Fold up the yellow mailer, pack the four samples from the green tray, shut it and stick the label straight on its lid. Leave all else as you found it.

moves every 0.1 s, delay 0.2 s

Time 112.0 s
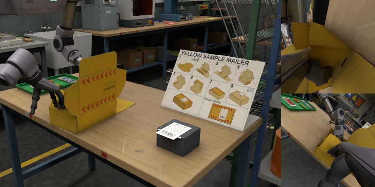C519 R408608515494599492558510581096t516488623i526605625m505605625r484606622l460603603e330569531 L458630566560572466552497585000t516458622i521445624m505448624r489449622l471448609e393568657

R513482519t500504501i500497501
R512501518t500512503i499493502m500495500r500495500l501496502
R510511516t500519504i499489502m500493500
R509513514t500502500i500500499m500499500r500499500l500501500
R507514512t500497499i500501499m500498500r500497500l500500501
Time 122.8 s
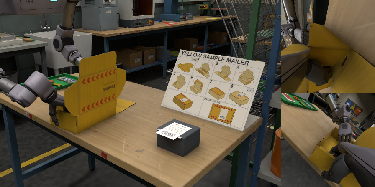C519 R417628528499600501552500585031t515526624i523577625m505568625r487568622l467569609e341573544 L458630566560572465552497585000t516458622i521445624m505448624r489449622l471448609e393568657

Rt500501500i500498500m500499500
Rt500503500i500495500m500496500r500495500l501495500
Rt500502500i500495500m500495500r500494500l501495500
Ri500495500l501495500
Rt500504500i500495500m500495500r501494500l501494500
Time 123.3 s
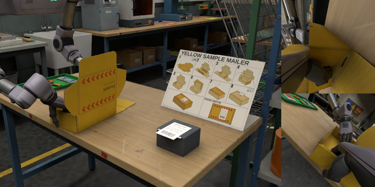C519 R417629527500600500552500585024t515529624i523571625m505566625r488566622l468566609e340573544 L458630566560572465552497585000t516458622i521445624m505448624r489449622l471448609e393568657

Rt500503500i500495500m500495500r501494500l501494500
Rt500503500i500495500m500495500r501494500l501494500
Rt500504500i500495500m500495500r501494500l501494500
Ri500495500m500499500r500499499l501495500
Rt500499500i500495500
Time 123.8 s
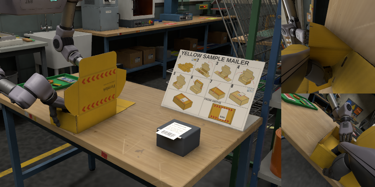C519 R417629527500600500552500585012t515534624i522564625m505558625r488556622l470557610e340573544 L458630566560572465552497585000t516458622i521445624m505448624r489449622l471448609e393568657

Ri500495500r500500499
Ri500495500
Ri499494500r500500501
Rt501512497i500495498m500497499r500499500
Rt502524491i499489494m500494497r500497499
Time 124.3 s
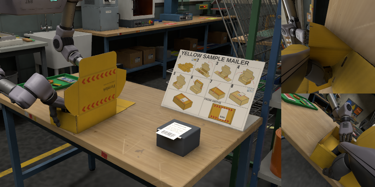C519 R417629527500600500552500585009t515534624i521557626m505557625r488555621l471553610e341573544 L458630566560572465552497585000t516458622i521445624m505448624r489449622l471448609e393568657

Rt504534484i499483491m500491495r500495498l500499499
Rt504531485l500498499 L499506502
Rm500491496l500496499 L499502502t503476489i499513495m500506497
Rl500497499 L499500501500501499500t501488496i499507498m500503499
Rl500497499 Lt500501500i500501500m500501500
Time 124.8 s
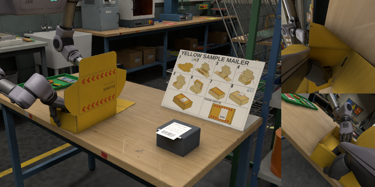C519 R417629527500600500552500585004t515537624i521556625m505555625r489555622l471553609e340573544 L458630566560572466552497585000t516458622i521445624m505448624r489449622l471448609e393568657

Rl500497499 Li500500499m500500499r500499500l500499500
Lt500501499m500499499
Li500499499r500498500l500498500
L500500500t500500499i500498500m500498500r500498500l499498500
Lt500504500i501494500m500494500r499494500l499495500
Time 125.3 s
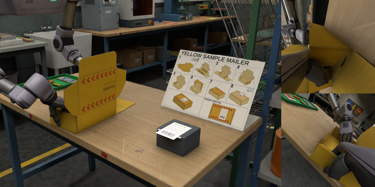C519 R417629527500600500552500585004t515537624i521556625m505555625r489554622l471553609e340573544 L458630566560572465553497585001t516461623i521444624m505447624r489448622l471447609e393568657

Lt499509501i501492501m500490501r499490500l498492500
Lt499511502r499489500l499494500
Lt499510502i500495501l499493500
Lt499507502i500496502m500498501l499495500
Lt499505501i500495501m500498500r500498500l499495500
